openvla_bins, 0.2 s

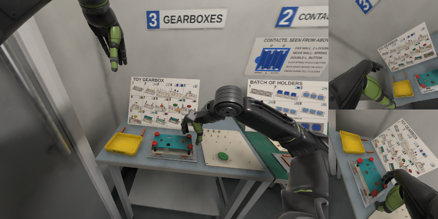R 110 108 479, 2 87 49, -45 -43 79, 59, tips 15 10 124, 24 84 125, 7 84 125, -10 40 66, -22 39 60. L -139 -142 368, 0 87 49, 10 49 -87, 96, tips 15 12 123, 21 -106 124, 4 -106 125, -13 -107 122, -28 -104 102. Base. Camera 446, 0 -87 -50

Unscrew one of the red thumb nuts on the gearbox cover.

128 130 129 129 163 148 115 128 136 127 128 127 128 127 126 127 128 128 127 128 128 127 128 128 128 128 128 128 255 128 128 128 128 128 128 128 128 128 128 128 128 128 128 128 128 128 128
